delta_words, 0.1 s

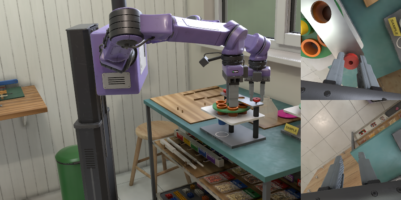R 239 368 1113, 0 100 0, 3 0 100, 32. L 394 449 1383, 0 100 0, 96 0 -29, 29. Base. Camera 634, -2 30 95, 100 7 0

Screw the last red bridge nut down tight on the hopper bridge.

R right 0 L right 1 down 5 near 1 close 29 B500500500
